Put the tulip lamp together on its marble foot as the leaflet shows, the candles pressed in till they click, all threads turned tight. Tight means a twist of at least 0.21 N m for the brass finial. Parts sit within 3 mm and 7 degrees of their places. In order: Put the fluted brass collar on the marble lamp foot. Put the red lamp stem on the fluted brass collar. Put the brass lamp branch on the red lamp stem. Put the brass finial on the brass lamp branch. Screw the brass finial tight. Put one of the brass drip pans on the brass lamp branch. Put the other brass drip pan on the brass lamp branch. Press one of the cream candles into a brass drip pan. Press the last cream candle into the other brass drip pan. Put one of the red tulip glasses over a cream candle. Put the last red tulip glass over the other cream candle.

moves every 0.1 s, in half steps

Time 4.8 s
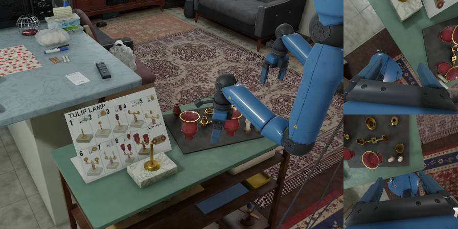C533 R617695617492600503589506545094e671664556 L545710534492599510517491598094e603667468

R504502499 L504500499
R503502500498514501500 L503500500502486499500
R503502500497534502500 L503500500503464498500
R504502502496558501500 L504502502505438493500
R506502501493582501500 L506502501507412492500
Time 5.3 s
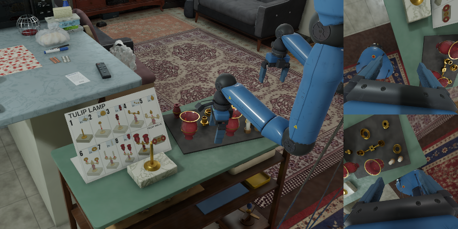C533 R617695617492600503599507513094e671664556 L545710534492599510481488598094e603667468

R503502500492596503500 L503500500508398491500
R503502500491600505500 L503500500510396490500
R504502499491600505500 L504500502510396490500
R504502502491600502500 L506500501508394488500
R504502502491598502500 L504500499508394488500
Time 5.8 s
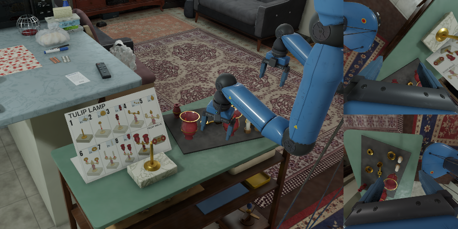C533 R617695617492600503568508427094e671664556 L545710534492599510407489535094e603667468

R503502500492598503500 L503502500508394491500
R503502500492600503500 L504502502508394491500
R503502500491600505500 L504500502508396488500
R504502499491598505500 L503500500508396488500
R506502501491598502500 L503502500510394490500
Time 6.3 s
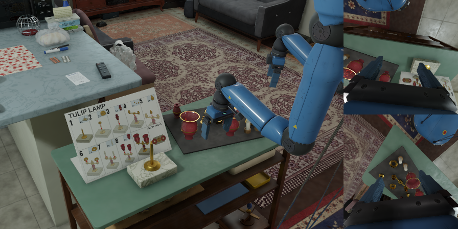C533 R617695617492600503480501402094e672664556 L545710534492599510420500439094e603667468

R504502502491600502500 L506502501508394491500
R503500500491600505500 L506500501508394491500
R503500500491600505500 L503500500510394490500
R503502500491598502500 L503500500510396490500
R503502500491598502500 L503502500510396490500
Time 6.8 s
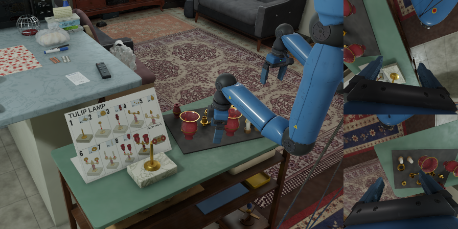C533 R617695617492600503408494460094e671664556 L545710534492599510510511401094e603667468

R503502500492600503500 L504502502510396490500
R504502502492600503500 L506500501508396488500
R506502501491598505500 L506500501508394488500
R504502499491598505500 L503500500508394491500
R503502500492600503500 L503500500508394491500
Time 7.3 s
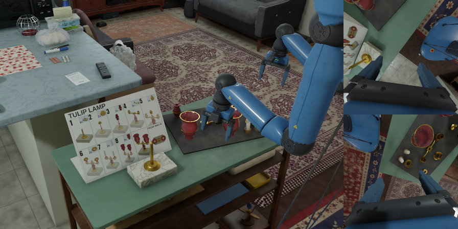C533 R617695617492600503415491552094e672664556 L545710534492599510589512457094e603667468

R503502500492600503500 L503500500510394490500
R503502500491600505500 L503502500510396490500
R504502502490600503500 L492498499509422493500
R504502502491598502500 L475488497513464497500
R503502500492598503500 L451478493521490501500
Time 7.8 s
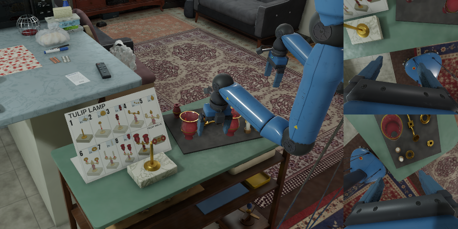C533 R617695617492600503493497600094e671664556 L541708534492598516597505522094e603667468

R504502499492598503500 L432472488528496503500
R513498510494576505500 L419468485532496505500
R527492524501542507500 L415464486534496504500
R543486545506524511500 L415462486534496504500
R560480562507524512500 L419464488532496505500
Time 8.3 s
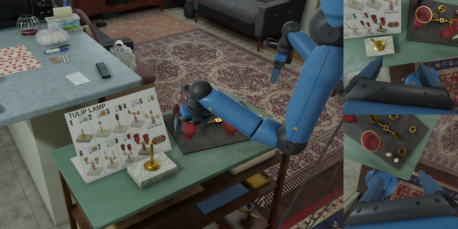C533 R623692624487599507544499590094e674664556 L517699530488589545596499527094e598667468

R571476574510526515500 L433470490525496506500
R574476577511528517500 L453478492519496505500
R574476577511528514500 L476488496512498503500
R574474577513528513500 L494496499
R574476577514528514500
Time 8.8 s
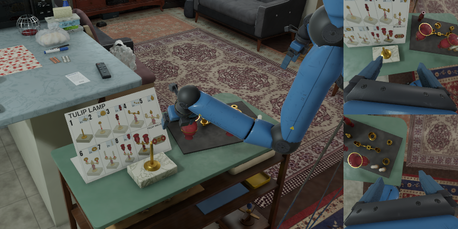C533 R643685645476594523567499574094e679664561 L508694528485582556596498528094e593666469

R575476578514530514500
R575474578514530512500
R575474578516528510500
R577474577516528510500
R577474577516530510500
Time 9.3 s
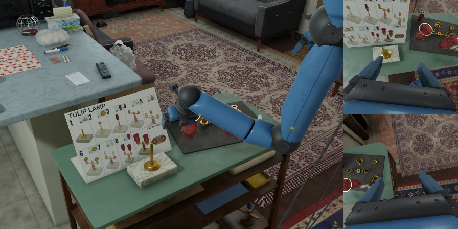C533 R663677666475587543585499553094e684662569 L508694528485582556596498529094e593666469

R575474575517528509500
R573476572518526506500
R561482561515524506500
R546486545511518504500
R526494526507510502500
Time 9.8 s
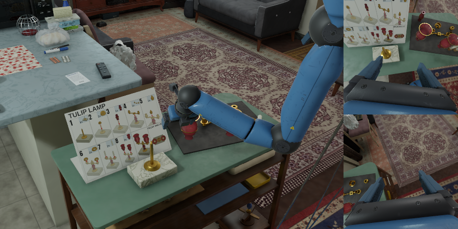C533 R679671682480579558594499534094e689659575 L508694529485582556596498529094e593666469

R510498510
hold
hold
R503504500
hold
hold
